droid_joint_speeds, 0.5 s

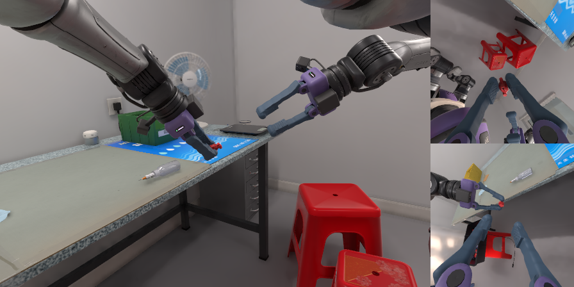R joints 86 -4 -96 98 -141 38 116, 380 273 180, 26 83 -49, 34 -55 -76, 40. L joints 18 99 -34 112 127 -46 -99, 419 398 123, 33 -55 -77, 91 -2 41, 15. Torso joints 150. Camera -107 471 272, 95 -16 -25, -18 -98 -5

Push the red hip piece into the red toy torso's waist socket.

[0.02, 0.13, 0.05, 0.19, 0.01, 0.08, 0.01, 0.55, 0.34, -0.76, 0.31, -0.76, -1.12, -1.22, 0.15, 1.00, 0.000]
